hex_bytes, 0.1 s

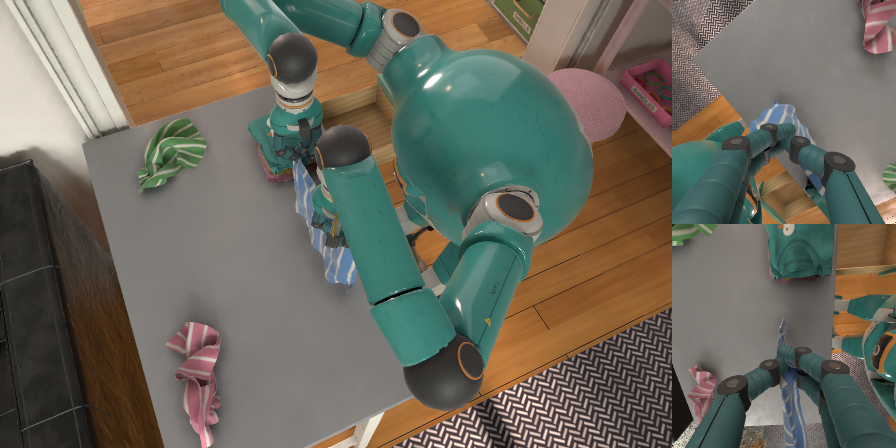R -56 787 595, -1 100 0, 92 0 40, 0, tips 0 -2 145, 12 1 145, -12 4 148. L 21 788 426, 1 100 1, -97 1 23, 0, tips 0 3 143, 12 4 143, -12 -5 148. Base. Camera 1740, 2 87 50, 100 -2 0

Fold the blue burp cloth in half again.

80182C815800800800FFF8008008008008008008008008007EB7DF8157FA80088AFFF800800800800800800800800800800800800
